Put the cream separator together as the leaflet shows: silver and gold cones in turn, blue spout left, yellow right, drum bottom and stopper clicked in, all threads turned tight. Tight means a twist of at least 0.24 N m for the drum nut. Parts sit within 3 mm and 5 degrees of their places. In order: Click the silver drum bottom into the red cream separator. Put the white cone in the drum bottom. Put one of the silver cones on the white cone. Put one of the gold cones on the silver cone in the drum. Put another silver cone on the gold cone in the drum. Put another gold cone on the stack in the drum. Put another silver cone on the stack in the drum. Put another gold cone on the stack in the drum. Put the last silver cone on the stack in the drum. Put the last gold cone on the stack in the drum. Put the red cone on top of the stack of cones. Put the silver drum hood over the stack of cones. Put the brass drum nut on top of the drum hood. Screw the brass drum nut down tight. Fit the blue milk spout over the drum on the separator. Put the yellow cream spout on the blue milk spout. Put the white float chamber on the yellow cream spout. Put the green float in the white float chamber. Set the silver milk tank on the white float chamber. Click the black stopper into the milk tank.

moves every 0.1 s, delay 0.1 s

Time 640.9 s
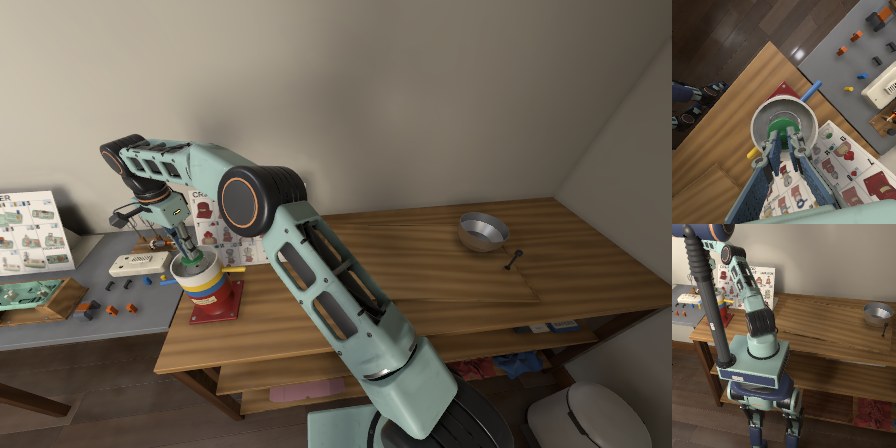C543 R394624361500600500408500539012e471549318

R500507500
R500513500
R500515500
R500513500
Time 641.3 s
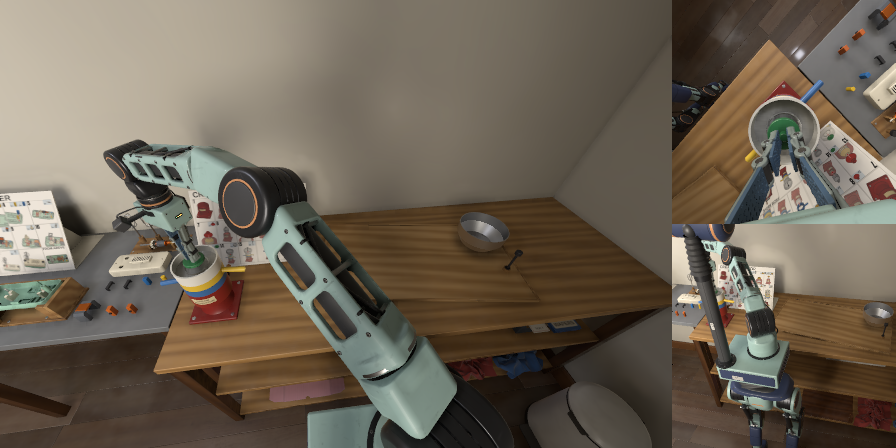C543 R394629361500600500408500539012e470550319

R500511500
R500509500
hold
hold
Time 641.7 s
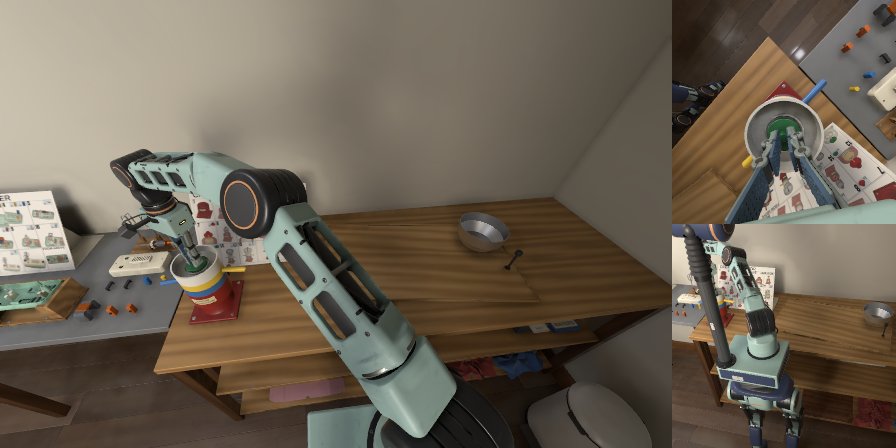C543 R394632361500600500408500539012e470551319

R500500500
hold
R500500500500500500517
hold
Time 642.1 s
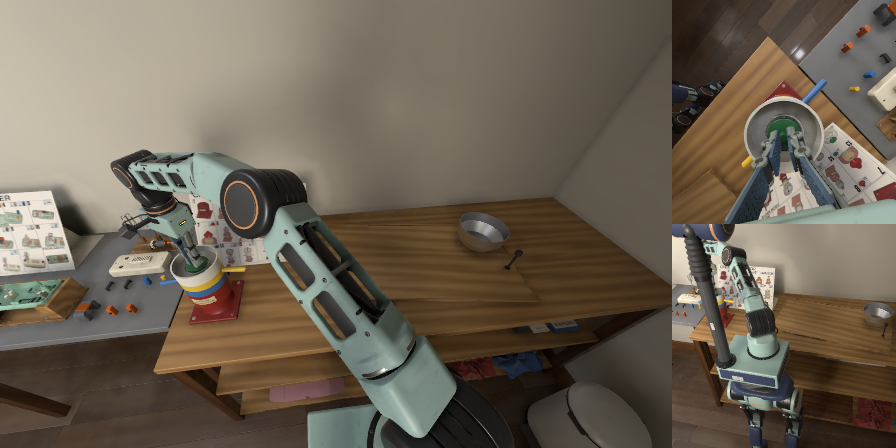C543 R394632361500600500408500539013e470551319

hold
hold
hold
hold
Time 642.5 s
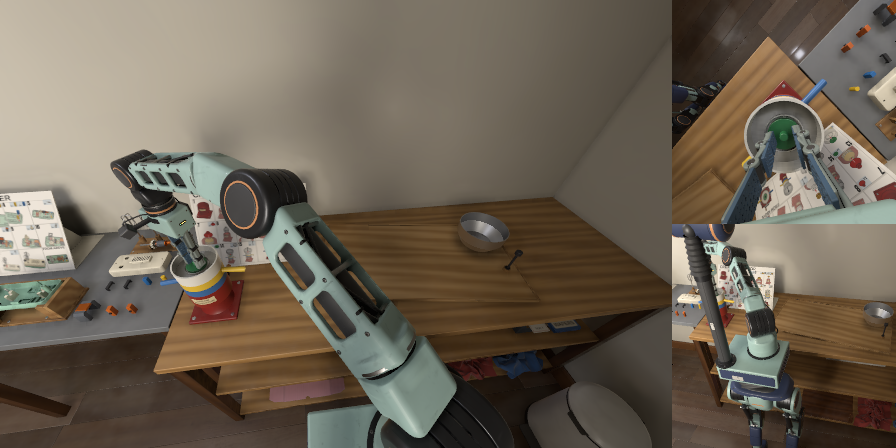C543 R394632361500600500408500539029e470551319

R504489501
R510478503
R524473507501500500500
R539477511502500499510e533469503
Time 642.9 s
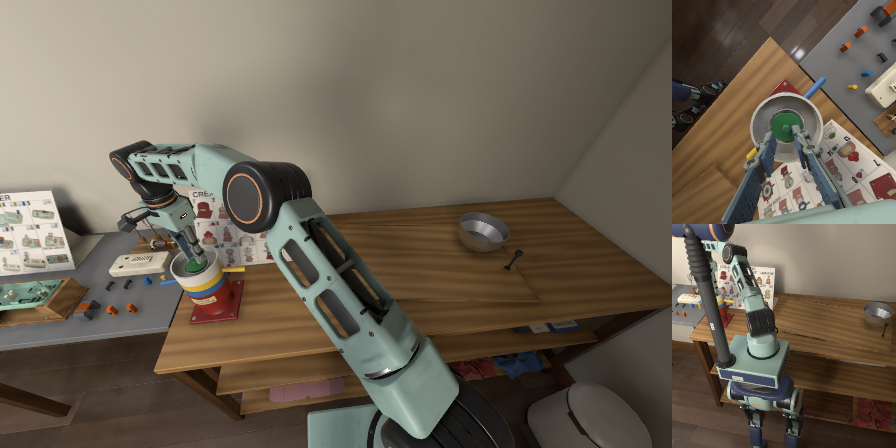C543 R399625363500600501408500539029e475545319

R548484514502500499500
R552491515502500499500
R552498514501500499500
R553502514502500498500
